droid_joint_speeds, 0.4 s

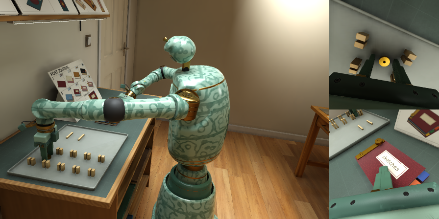R joints 87 66 -96 130 -136 28 18, 487 -130 38, 48 68 -56, 82 -57 0, 0. L joints 109 38 -112 55 -103 93 -10, 645 371 17, 1 -1 -100, 7 -100 1, 44. Torso joints 224. Base. Camera 159 1246 632, 3 -93 -37, -99 -7 11

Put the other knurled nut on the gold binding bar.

[0.00, 0.00, 0.00, 0.00, 0.00, 0.00, 0.00, 1.00, -0.01, 0.00, 0.01, -0.01, 0.01, 0.00, -0.02, 0.99, 0.000, 0.000, 0.000, 0.000]
